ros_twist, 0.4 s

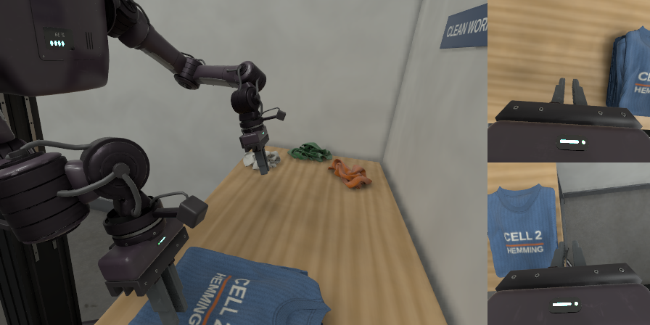R 508 -276 1040, 34 1 -94, -1 -100 -2, 14. L 519 265 1042, 35 -1 -94, -2 -100 1, 14. Base. Camera 659 -546 1372, -23 91 -36, 96 27 7

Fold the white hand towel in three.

right_twist: {linear: {x: 0.000, y: 0.001, z: 0.000}, angular: {x: 0.00, y: 0.00, z: 0.00}}
right_gripper: {position: 0.014}
left_twist: {linear: {x: 0.000, y: 0.001, z: 0.000}, angular: {x: 0.00, y: 0.00, z: 0.00}}
left_gripper: {position: 0.014}
cmd_vel: {linear: {x: 0.000, y: 0.203}, angular: {z: -0.003}}
